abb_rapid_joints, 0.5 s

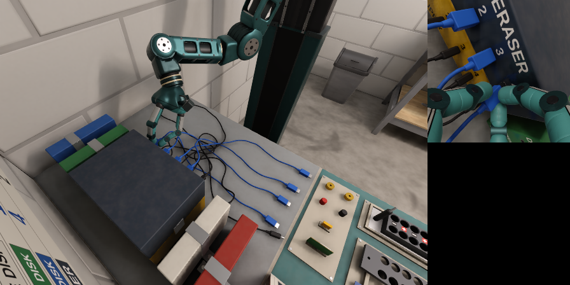R joints 27 17 85 43 -100 18, 573 -100 113, 75 11 -65, 45 -81 39, 11, tips 0 -17 152, 7 4 149, -14 8 152. Torso joints 752. Base. Camera 779 236 542, -53 -36 -77, -59 81 3
MoveAbsJ [27.4,16.7,85.5,42.5,-100.2,17.6], vmax, fine, tool0;
g_MoveTo 11.1;
Set_thumb [0.0,-16.6,151.7];
Set_index [7.4,4.3,148.8];
Set_middle [-14.1,8.2,152.5];
Set_torso [751.7];
Set_base [0.0,0.0,0.0];

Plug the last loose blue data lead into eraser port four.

MoveAbsJ [27.1,17.4,84.5,42.4,-99.8,17.5], vmax, fine, tool0;
g_MoveTo 0.0;
Set_thumb [0.0,-9.6,148.7];
Set_index [4.4,2.3,146.8];
Set_middle [-6.0,1.1,147.5];
